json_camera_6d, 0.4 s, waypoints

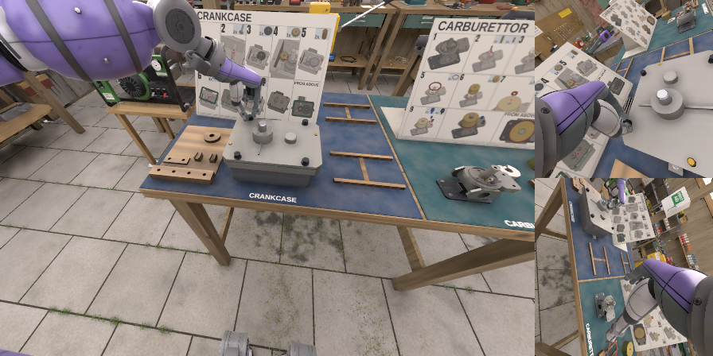R 413 -11 162, 35 40 85, -54 -65 53, 96, tips 15 -12 123, 21 106 124, 4 106 125, -13 107 122. L -46 -165 466, 4 61 79, -84 45 -30, 1, tips 16 -35 125, 16 -57 126, 7 -45 63, -11 -43 55. Base. Camera 360, 0 -63 -77
{"right": {"position": [0.413, -0.011, 0.162], "rotation": [-0.763, 0.646, 0.017, -0.541, -0.652, 0.531], "gripper": 0.096, "thumb": [0.015, -0.012, 0.123], "index": [0.021, 0.106, 0.124], "middle": [0.004, 0.106, 0.125], "ring": [-0.013, 0.107, 0.122]}, "left": {"position": [-0.046, -0.165, 0.466], "rotation": [0.536, 0.657, -0.530, -0.843, 0.449, -0.297], "gripper": 0.001, "thumb": [0.016, -0.035, 0.125], "index": [0.016, -0.057, 0.126], "middle": [0.007, -0.045, 0.063], "ring": [-0.011, -0.043, 0.055]}, "base": [0.000, 0.000, 0.000]}

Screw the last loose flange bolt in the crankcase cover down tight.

{"right": {"position": [0.413, -0.011, 0.162], "rotation": [-0.763, 0.647, 0.017, -0.541, -0.652, 0.532], "gripper": 0.096, "thumb": [0.015, -0.012, 0.123], "index": [0.021, 0.106, 0.124], "middle": [0.004, 0.106, 0.125], "ring": [-0.013, 0.107, 0.122]}, "left": {"position": [-0.045, -0.166, 0.466], "rotation": [-0.221, 0.756, -0.616, -0.974, -0.135, 0.184], "gripper": 0.000, "thumb": [0.016, -0.053, 0.119], "index": [0.019, -0.040, 0.119], "middle": [0.007, -0.045, 0.063], "ring": [-0.010, -0.043, 0.055]}, "base": [0.000, 0.000, 0.000]}
